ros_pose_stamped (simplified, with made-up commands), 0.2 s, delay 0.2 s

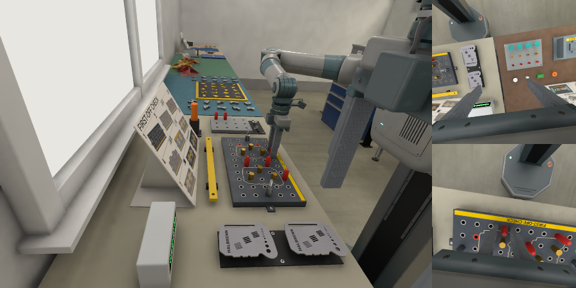R 435 -192 21, 0 0 -100, 0 100 0, 34. L 571 430 313, 0 0 -100, 0 100 0, 128. Base. Camera 746 581 485, -9 -87 -49, -100 7 6
right_pose: {position: {x: 0.4355, y: -0.1921, z: 0.0215}, orientation: {x: 0.000, y: -1.000, z: -0.002, w: 0.002}}
right_gripper: {position: 0.0342}
left_pose: {position: {x: 0.5705, y: 0.4304, z: 0.3127}, orientation: {x: 0.001, y: -1.000, z: 0.000, w: 0.001}}
left_gripper: {position: 0.1280}
base: {forward: 0.0000, left: 0.0000, turn_left: 0.000}

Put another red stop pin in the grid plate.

right_pose: {position: {x: 0.4373, y: -0.1956, z: 0.0513}, orientation: {x: 0.001, y: -1.000, z: -0.002, w: 0.001}}
left_pose: {position: {x: 0.5702, y: 0.4306, z: 0.3130}, orientation: {x: 0.001, y: -1.000, z: -0.001, w: 0.001}}
base: {forward: -0.0001, left: 0.0000, turn_left: 0.000}
